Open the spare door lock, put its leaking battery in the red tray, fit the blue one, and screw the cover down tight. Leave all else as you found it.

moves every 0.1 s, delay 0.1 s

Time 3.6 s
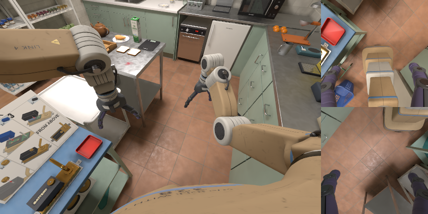C551 R550632365500600500405500468126t500426646i500574647e557594301 L459610321500600499595500532126t500575646i500426647e428522281 E481551

R500511499e498510501 L500511499e501511500
R499519498e498517501 L499519499e500519500
R499524498e499520500 L499525499e500524501
R500526499e499521500 L500527498e500525501
R500525499e499521501 L500525498e501523501
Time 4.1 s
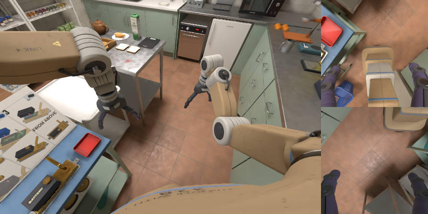C551 R550633365500600500405500468126t500426646i500574647e557593301 L459611321500600499595500532126t500575646i500426647e428522281 E481551

R500524499e499521501 L500523498e500523500
R499520499e499520501 L500520499e500521500
R499520499e499520501 L499521499e500521500
R500521498e499520501 L499521499e500521500
R500519498e498519501 L500519498e500519500
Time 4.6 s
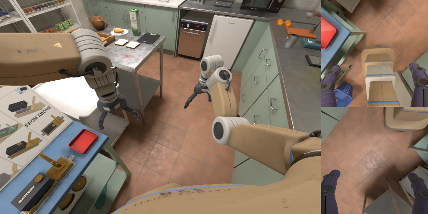C551 R550633365500600500405500468126t500426646i500574647e556593301 L459612321500600499595500532126t500575646i500426647e427522281 E481551

R500513499e498517503 L500513498e500516499
hold
L500502499
L500501499
hold
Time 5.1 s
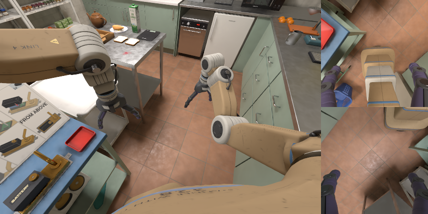C551 R550631365500600500405500468126t500426646i500574647e555593301 L459610321500600500595500532126t500575646i500426647e427522281 E481551

hold
E503500
E518499
E546498
E580496
E612495
